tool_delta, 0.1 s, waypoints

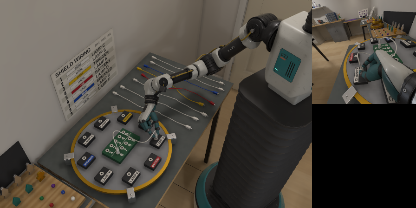R -5 1052 818, 42 68 -60, -78 -7 -63, 0, tips 16 36 124, 16 57 126, 7 45 63, -10 43 55, -22 42 51. Base. Camera 1142, 0 72 69, 100 0 0

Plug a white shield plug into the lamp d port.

R494498505501499501501t500518493i503482493m500500500r500500500l500500500 B500500500
